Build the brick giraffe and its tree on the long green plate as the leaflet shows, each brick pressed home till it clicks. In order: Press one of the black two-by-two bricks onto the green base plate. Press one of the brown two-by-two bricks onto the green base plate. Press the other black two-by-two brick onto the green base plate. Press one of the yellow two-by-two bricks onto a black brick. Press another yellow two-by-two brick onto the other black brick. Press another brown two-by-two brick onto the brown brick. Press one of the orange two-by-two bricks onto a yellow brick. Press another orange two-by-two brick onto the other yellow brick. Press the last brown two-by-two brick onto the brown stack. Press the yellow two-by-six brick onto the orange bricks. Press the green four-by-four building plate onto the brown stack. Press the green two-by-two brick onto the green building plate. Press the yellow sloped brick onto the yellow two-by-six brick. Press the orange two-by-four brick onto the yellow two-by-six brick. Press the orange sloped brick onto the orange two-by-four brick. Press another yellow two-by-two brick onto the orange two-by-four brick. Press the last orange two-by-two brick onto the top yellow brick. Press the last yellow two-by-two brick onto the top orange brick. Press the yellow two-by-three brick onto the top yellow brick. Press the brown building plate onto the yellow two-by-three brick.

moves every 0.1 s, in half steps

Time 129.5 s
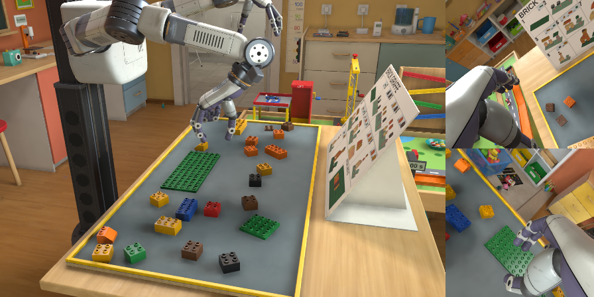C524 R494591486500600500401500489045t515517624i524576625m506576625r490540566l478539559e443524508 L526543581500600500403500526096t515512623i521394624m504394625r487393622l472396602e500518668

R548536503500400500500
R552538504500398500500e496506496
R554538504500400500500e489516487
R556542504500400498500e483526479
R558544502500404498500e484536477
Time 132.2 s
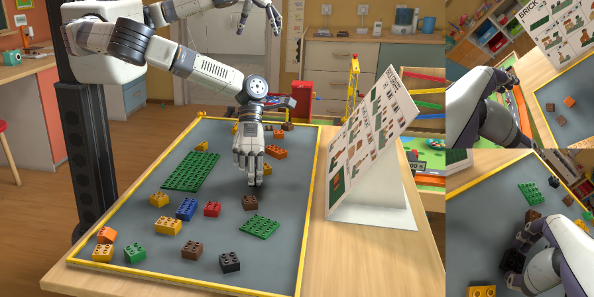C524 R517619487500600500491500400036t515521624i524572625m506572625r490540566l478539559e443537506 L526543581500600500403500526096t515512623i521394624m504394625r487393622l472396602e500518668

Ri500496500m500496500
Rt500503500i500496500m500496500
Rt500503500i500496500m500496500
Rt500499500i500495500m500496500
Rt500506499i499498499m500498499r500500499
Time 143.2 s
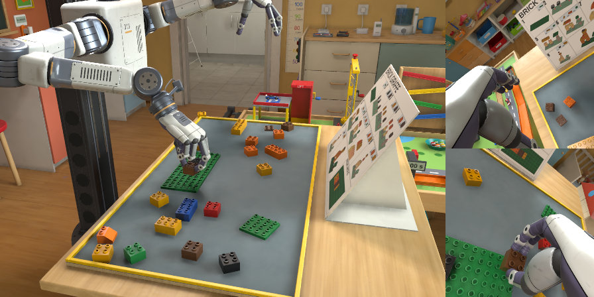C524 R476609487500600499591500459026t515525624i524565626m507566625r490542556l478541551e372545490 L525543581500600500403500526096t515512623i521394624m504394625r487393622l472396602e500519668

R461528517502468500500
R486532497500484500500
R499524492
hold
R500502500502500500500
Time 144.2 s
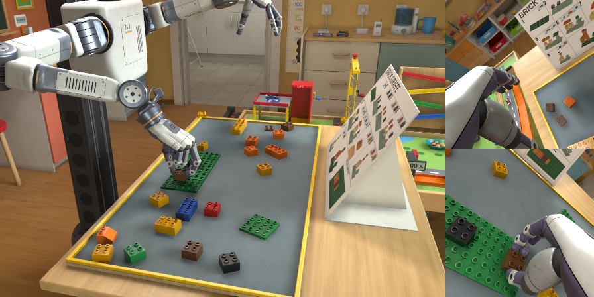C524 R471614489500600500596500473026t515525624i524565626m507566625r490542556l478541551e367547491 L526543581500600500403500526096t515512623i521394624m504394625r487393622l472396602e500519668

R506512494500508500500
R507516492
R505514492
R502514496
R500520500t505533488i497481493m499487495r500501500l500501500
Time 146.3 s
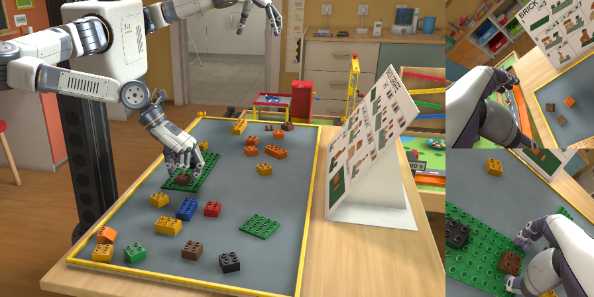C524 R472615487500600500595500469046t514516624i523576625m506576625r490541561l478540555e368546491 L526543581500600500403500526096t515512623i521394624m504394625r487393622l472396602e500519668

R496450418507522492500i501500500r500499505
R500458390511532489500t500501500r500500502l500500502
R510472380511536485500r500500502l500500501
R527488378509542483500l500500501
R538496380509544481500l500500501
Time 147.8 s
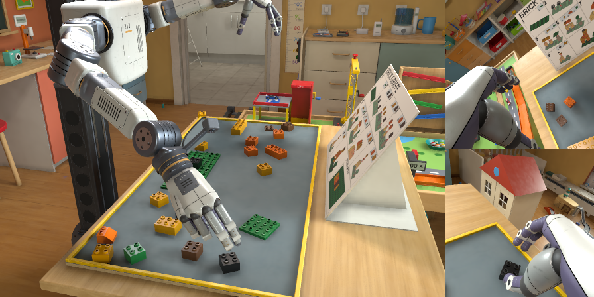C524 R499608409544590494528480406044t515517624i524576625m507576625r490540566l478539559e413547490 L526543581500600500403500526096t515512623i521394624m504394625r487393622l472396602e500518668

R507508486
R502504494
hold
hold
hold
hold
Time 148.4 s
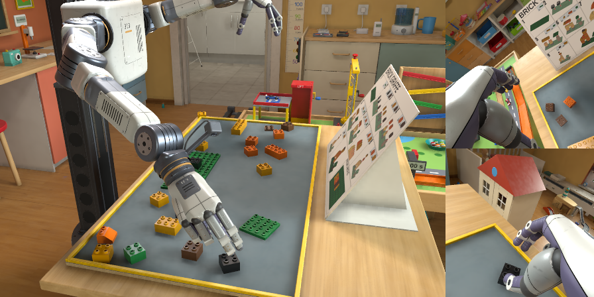C524 R499609407544589493527479406044t515517624i524576625m507576625r490540566l478539559e416550491 L526543581500600500403500526096t515512623i521394624m504394625r487393622l472396602e500518668

R500520502
R500538502500498500500
R500548500
R500544498
R500534500
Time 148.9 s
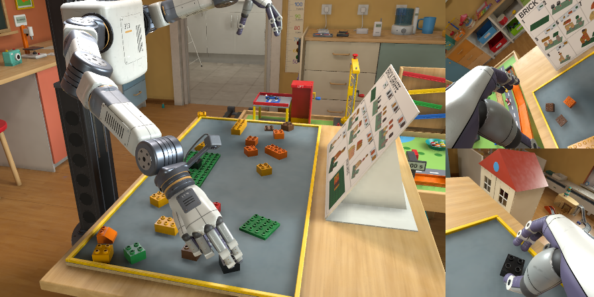C524 R499617408544590494528480406044t515517624i524576625m507576625r490540566l478539559e419555493 L526543581500600500403500526096t515512623i521394624m504394625r487393622l472396602e500518668

R500520500
hold
hold
R500502500
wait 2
Rt500505500i500495500m500495500
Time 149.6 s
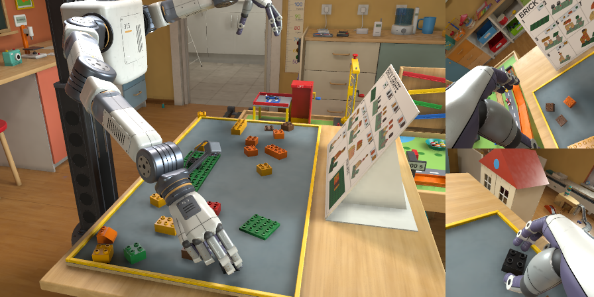C524 R499619408544589494528479406043t515518624i524576625m507576625r490540566l478539559e420558494 L525543581500600500403500526096t515512623i521394624m504394625r487393622l472396602e500518668

R502502498
Rt500505500i500495500m500495500
Rt500504500i500495500m500495500
Rt500504500i500495500m500495500
Rt500504500i500495500m500495500
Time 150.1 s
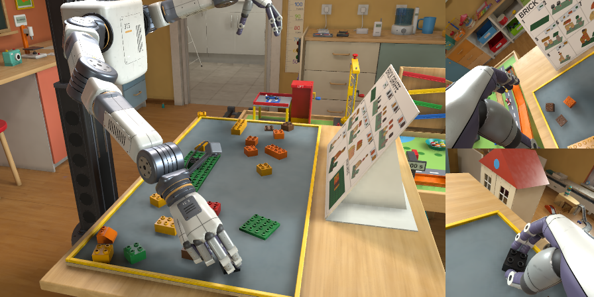C524 R499619407544589494528479406029t515524625i524568626m507568626r490540566l478539559e420558494 L526543581500600500403500526096t515512623i521394624m504394625r487393622l472396602e500518668

Rt500501500i499499500m500499500
Rt501514496i499494498m499495497r500500499l501500499
Rt502526491i498488496m499489495r500500497l501500497
Rt503534487i498484495m499485494
Rt503532488i498484495m500485494r500500497l501500497
R498500502i498483495m500483494r500500497l500500498
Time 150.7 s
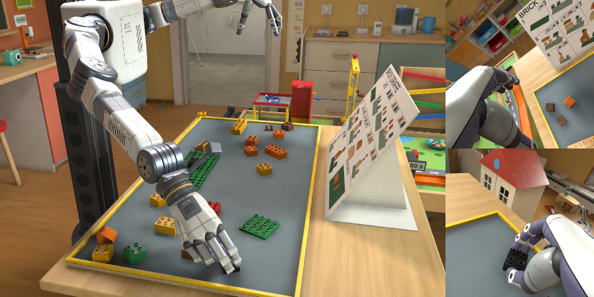C524 R499619408544589494528479406026t515527624i524567625m506567625r490540563l479539556e420558494 L526543581500600500403500526096t515512623i521394624m504394625r487393622l472396602e500518668

Rl500500498
R500500500m499483493r500500497l500500498
R502492500
R502478500t503532487r500500497l500501498
R500444498500498500500
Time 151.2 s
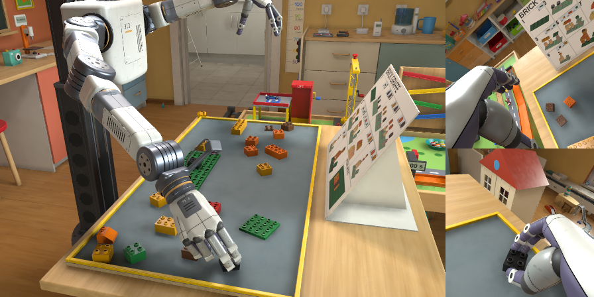C524 R499618408544589494528479406025t515526624i524566625m507567625r491540559l479540553e419556493 L526543581500600500403500526096t515512623i521394624m504394625r487393622l472396602e500518668

R498404500500494500500
R496376506500488500500r499501498l500501499
R495368520500484500500
R493390546500482500500
R486426579500480500500t503532488r500502499l500501499
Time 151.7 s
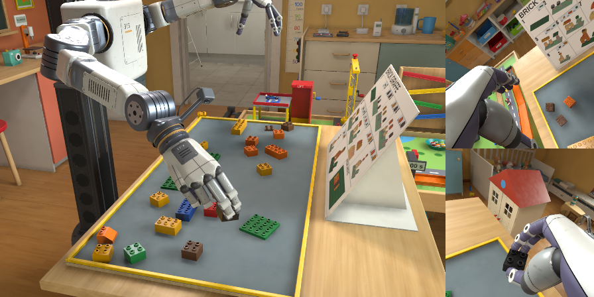C524 R499593410544590497536479409025t515527624i524566625m506567625r490541557l478541552e406542489 L526543581500600500403500526096t515512623i521394624m504394625r487393622l472396602e500518668

R481460607500480500500
R477484625500478498500
R479498633502476498500
R479506635502476500500
R479516633502476500500
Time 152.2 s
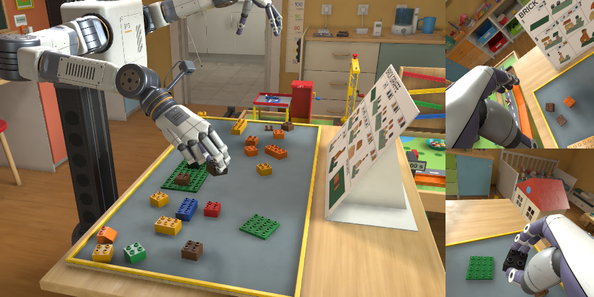C524 R493586442544589505553478418025t515527624i524566625m506567625r490543556l478542551e381542488 L525543581500600500403500526096t515512623i521394624m504394625r487393622l472396602e500518668

R479534625502476500500
R482562609502476500500
R489598577502478502500
R493620548502482500500
R496624528502486500500
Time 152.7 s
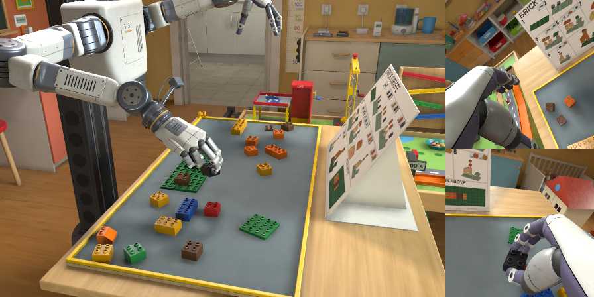C524 R490603465543589513567479429025t515527624i524566625m506567625r490543556l478542551e373545489 L525542581500600500403500526096t515512623i521394624m504394625r487393622l472396602e500518668

R497602516502490500500
R499566510500494500500
R498536506
R500520502
R500514500
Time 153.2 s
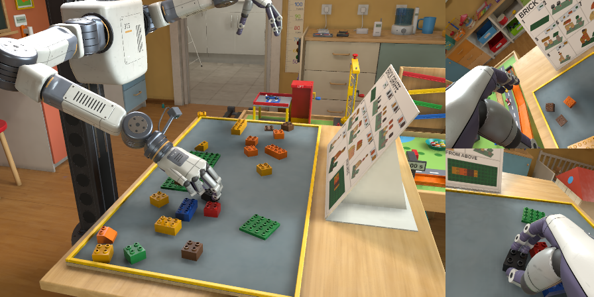C524 R489618468542589516570479432025t515527624i524566625m506567625r490543556l478542551e378546488 L526543581500600500403500526096t515512623i521394624m504394625r487393622l472396602e500518668

hold
hold
hold
Rt502520494i499491498m499490496
Rt500504500i500498500m500498500
Rt500498500i500502500m500502500
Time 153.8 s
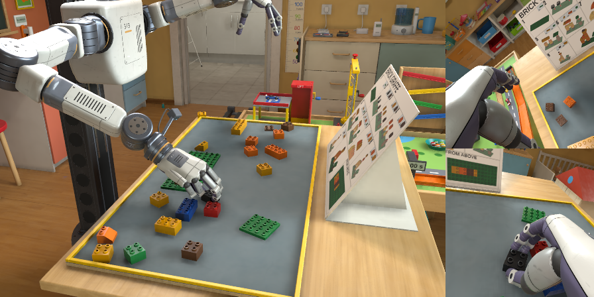C524 R489619468542589516570479432026t515526624i524566625m506567625r490543556l478542551e378546488 L525542581500600500403500526096t515512623i521394624m504394625r487393622l472396602e500518668

Rt500497500i500504500m500504500
R500504500t500492500i500508500m500508500r500499501l500499501
Rt500491500i499511500m500509500r500497503
Rt500491500i499507500m500505500r500498506l501498505
Rt500492500i500502500r500499504l501499503
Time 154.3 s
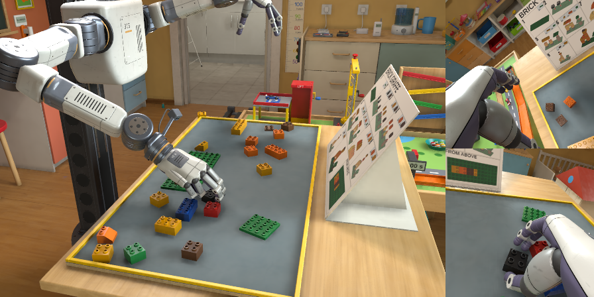C524 R489619468542589516570479432044t516519624i523578625m506577626r490540560l478540554e378546488 L526543581500600500403500526096t515512623i521394624m504394625r487393622l472396602e500518668

Rt499493500i500499500r500500503l501499506
Rr500500502
Rt499494500r500500502l500499504
R500500500r500500502l500500502
R498498500t498494501r500500502
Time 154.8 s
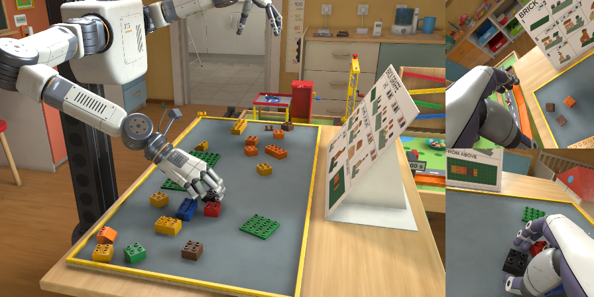C524 R489619468542589516570479432046t516516624i524577625m506577626r490540564l478539559e378546488 L526543581500600500403500526096t515512623i521394624m504394625r487393622l472396602e500518668

R498496500r500500502
R498490500t498497501r500500502
R500476500
R504462498497502508500t500503500
R508458501490504531500t501505500
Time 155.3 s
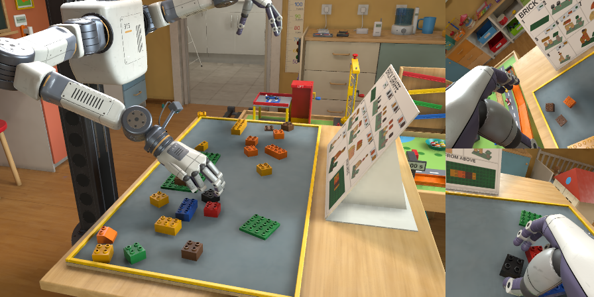C524 R489614467539591514570481432048t514514625i524577625m506577626r490540566l479539560e377546489 L525543581500600500403500526096t515512623i521394624m504394625r487393622l472396602e500518668

R510462505482506553500e545482493
R512466507480504561500e569474493 Le500496500
R512476505480502553500e571474495 Le502508498
R508488503488502533500e552486498
Re526494500
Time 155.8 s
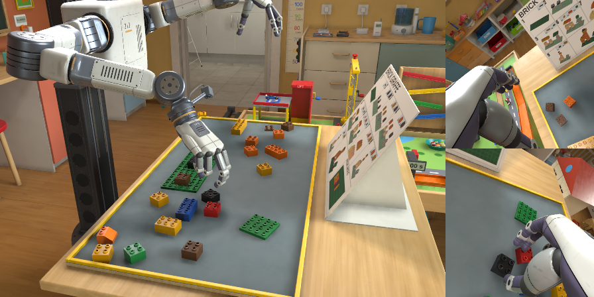C524 R490609468501600500572500431045t515517625i524577625m506577626r490540566l479539560e390541487 L526543581500600500403500526096t515512623i521394624m504394625r487393622l472396602e500519668

R500502500498500504500
hold
hold
hold
R500518498
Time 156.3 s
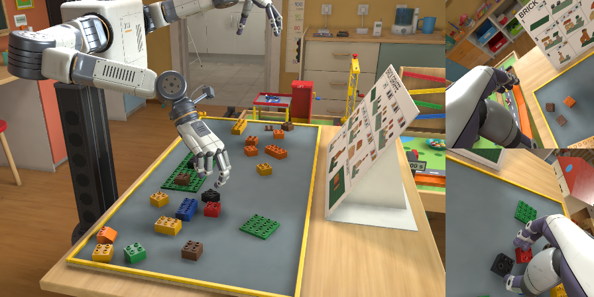C524 R490609468500600500573500431045t515517625i524577625m506577626r490540566l479539560e391541487 L526543581500600500403500526096t515512623i521394624m504394625r487393622l472396602e500519668

R500536498
R500546498500498500500
R500542500
R500530500
R500518500
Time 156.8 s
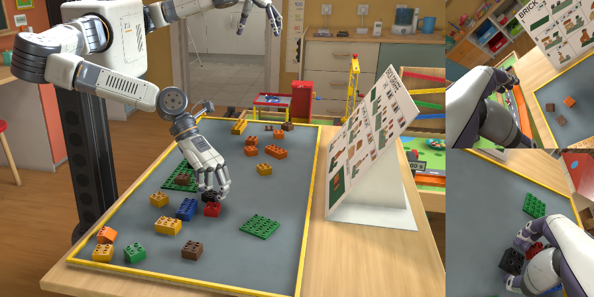C524 R490618468500600500573500432045t515517625i524577625m506577626r490540566l479539560e393542487 L526543581500600500403500526096t515512623i521394624m504394625r487393622l472396602e500519668

R500508500
hold
hold
hold
Rt500506500i500495500m500494500
hold
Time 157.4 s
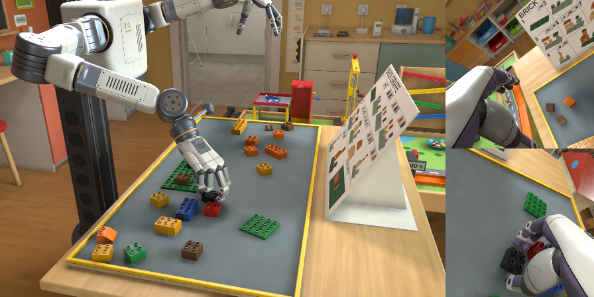C524 R490619468500600500573500432039t515520625i524574625m506574626r490540566l479539560e393542487 L526543581500600500403500526096t515512623i521394624m504394625r487393622l472396602e500519668

R502500498t500506500i500495500m500494500
Rt500506500i500495500m500494500
Rt500506500i500495500m500494500
Rt500506499i500495500m500494499
Rt500507498i500498499m500497498
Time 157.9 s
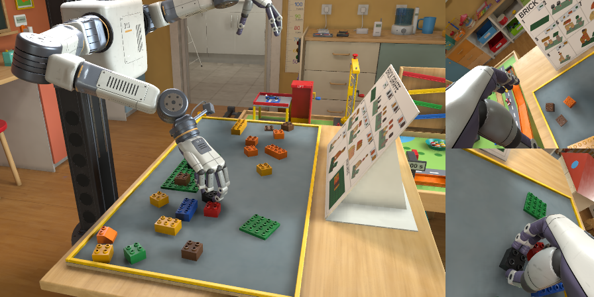C524 R490619467500600500573500432029t515524625i524568626m506567626r490540566l479539560e393542487 L526543581500600500403500526096t515512623i521394624m504394625r487393622l472396602e500519668

Rt502520494i499492498m500491496r500500498l500500498
Rt503532488i498487496m499486494r500500497
Rt504535486i498484495m499483493r500500497l501500497
Rt503533487i498483495r500500497
Rr500500497l501501498
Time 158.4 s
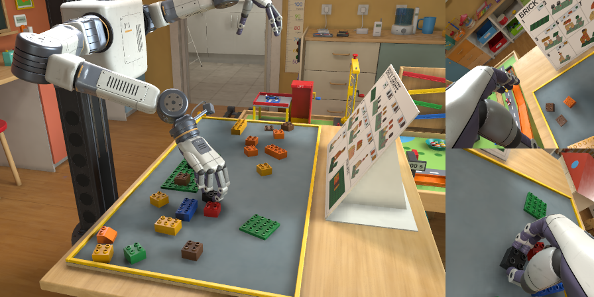C524 R490619467500600500573500432026t515527624i524568625m506568625r490540562l479540556e393542487 L526543581500600500403500526096t515512623i521394624m504394625r487393622l472396602e500519668

R498500502r500500497l501501498
Rr500500497l500500498
R500496500l500500498
R500482500r500501497l500500498
R500468506
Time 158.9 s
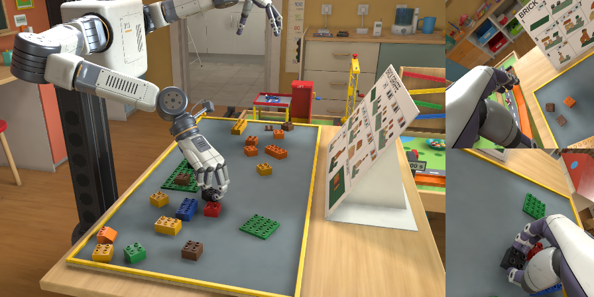C524 R490617468500600500573500432026t515527624i524568625m506568625r490540558l479540553e393542487 L526543581500600500403500526096t515512623i521394624m504394625r487393622l472396602e500519668

R495454540500494500500l500501498
R494448580500486500500
R502456610500478500500r499501499
R511472625500472500500e506488502
R505490629500468502500
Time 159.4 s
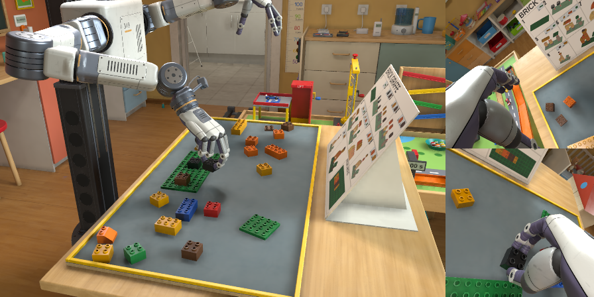C524 R490608487500600499582499442026t515527624i524568625m506568625r490541557l478541551e389541487 L525542581500600500403500526096t515512623i521394624m504394625r487393622l472396602e500519668

R489498630502466500500r500502499l500501499
R469506630502468500500
R459506627502468500500
R460510619502472500500
R465514604502476500500
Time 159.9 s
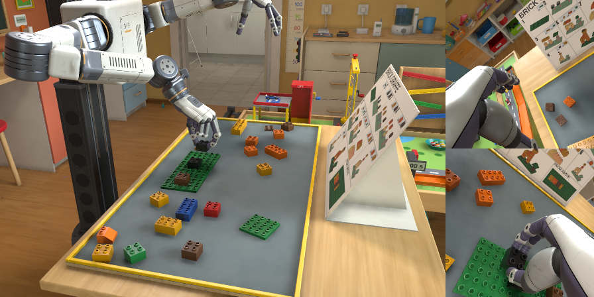C524 R483609522500600500595500468026t515527624i524568625m506568625r490543556l478542551e389541487 L525542581500600500403500526096t515512623i521394624m504394625r487393622l472396602e500519668

R479526567500484502500
R494532530500490502500
R502528504
R502518494
hold
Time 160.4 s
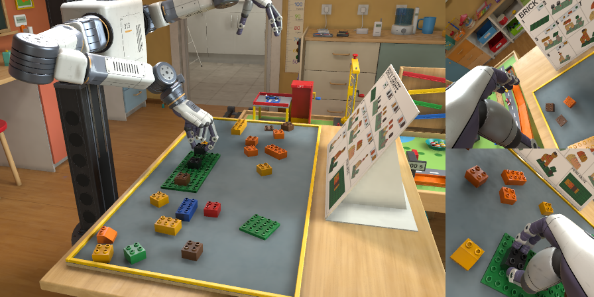C524 R481614527500600500597500474026t515527624i524568625m506568625r490543556l478542551e392542487 L526543581500600500403500526096t515512623i521394624m504394625r487393622l472396602e500519668

hold
hold
R502506496500498500500
R502510494500496500500
R503514492500496500500
R502512494
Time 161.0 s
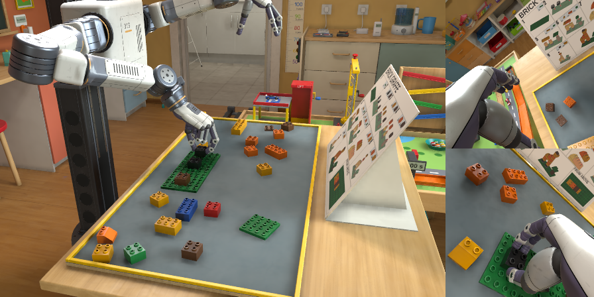C524 R482616526500600500597500476026t515527624i524568625m506568625r490543556l478542551e392543487 L526543581500600500403500526096t515512623i521394624m504394625r487393622l472396602e500519668

R502514498
R500518502
R498524502e508500499
R496530502e508502499
R494528504e506502498
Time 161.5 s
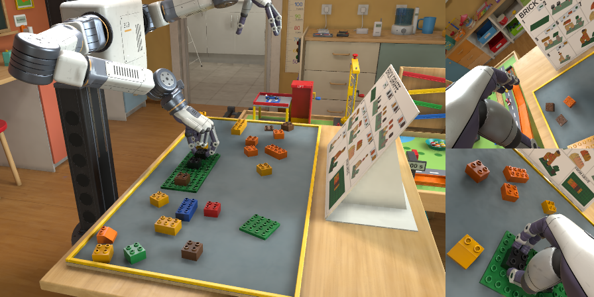C524 R482618526501600499597499476025t514527624i523567625m506567625r490543556l478542551e392543487 L525542581500600500403500526096t515512623i521394624m504394625r487393622l472396602e500519668

Re506506500
hold
hold
hold
R498516502t502518495i499492498m500491497
R498508500t500499500i500499500m500499500
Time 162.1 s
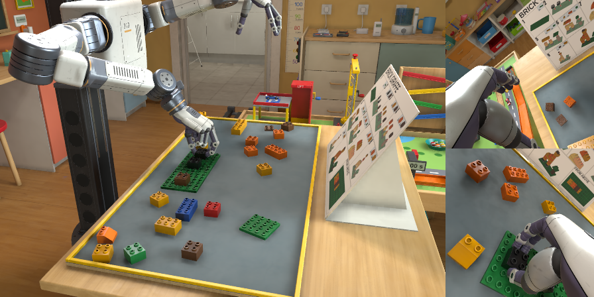C524 R482618526501600499597498476025t514527624i523568625m506567624r490543556l478542551e392543487 L525542582500600500403500526096t515512623i521394624m504394625r487393622l472396602e500519668

R500504500t500498500i500502500m500502500
R500502500t500496500i500504500m500504500
R500498500t500491500i500509500m500509500r500499502l500499501
R500494500t501491500i500510500r500496504l501497503
R498482496t501495500i500505500m500504500r500499505l500498504
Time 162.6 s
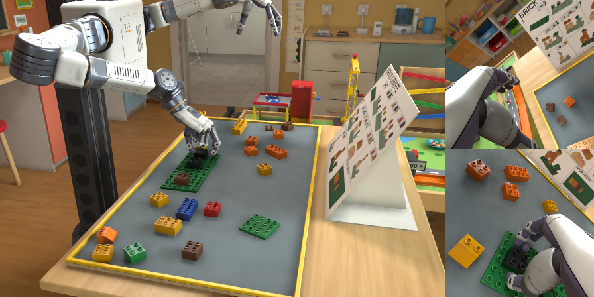C524 R482618526500600500597500476044t514518624i523577625m506576625r490542558l478541552e392543487 L525542581500600500403500526096t515512623i521394624m504394625r487393622l472396602e500519668

R495470488i501500500r500499503l501499506
R483458453500508500500i500498500r500501505l501499505
R470454416500516500500
R460460387500524500500l500500502
R454472379500530500500r500500502
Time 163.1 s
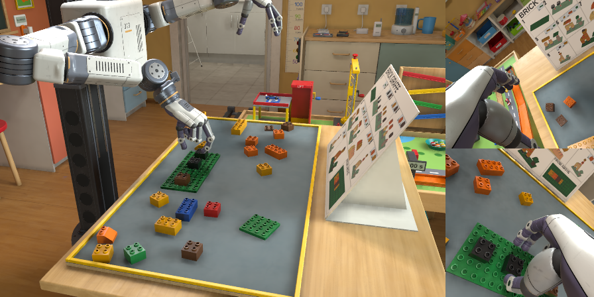C524 R476609512500600500594500467045t515517624i523577625m506577625r490541564l479539558e378544488 L525542581500600500403500526096t515512623i521394624m504394625r487393622l472396602e500519668

R455482375500534500500l500500501
R455490375500534500500r500499501
R455498375500534500500r500499501e449518518
R454504377500532500500e459520515
R460508385500528500500
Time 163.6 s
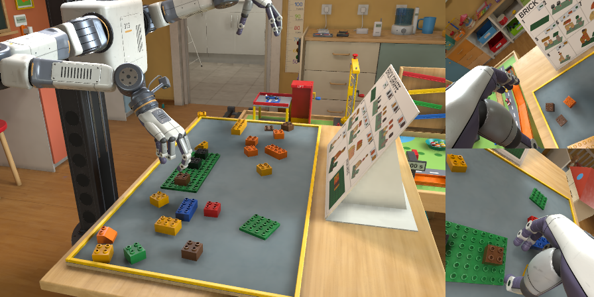C524 R465606481500600500581500442045t515517624i523577625m506577625r490540566l479539559e362548493 L525543581500600500403500526096t515512623i521394624m504394625r487393622l472396602e500519668

R465510399498522500500
R475510432498514500500
R486510465
R497508488
hold
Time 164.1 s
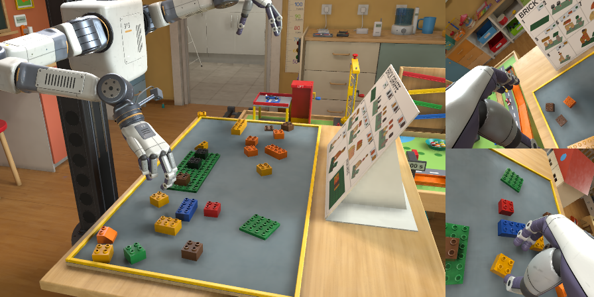C524 R460609465500600500575500433045t515517624i523577625m506577625r490540566l479539559e359548494 L526543581500600500403500526096t515512623i521394624m504394625r487393622l472396602e500519668

hold
R500500502
hold
R500508500
R500526500
R500540498
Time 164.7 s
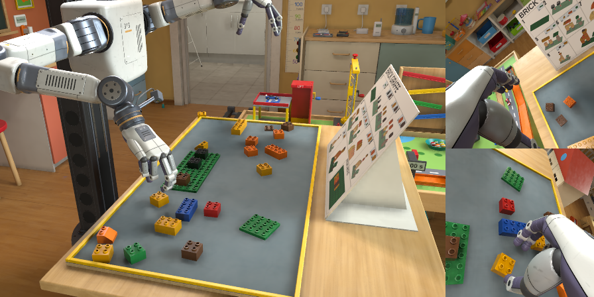C524 R460610465500600500575500433045t515517624i523577625m506577625r490540566l479539559e360548493 L525543581500600500403500526096t515512623i521394624m504394625r487393622l472396602e500519668

R500544498
R500536498
R500526500500498500500
R500514502
hold
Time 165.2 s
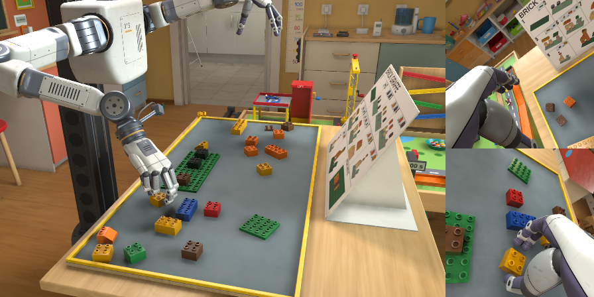C524 R460619465500600500575500434045t515517624i523577625m506577625r490540566l479539559e362547493 L526543581500600500403500526096t515512623i521394624m504394625r487393622l472396602e500519668

hold
hold
Rt500505500i500496500m500496500
hold
R500500498t500505500i500496500m500496500
Rt500504500i500496500m500496500
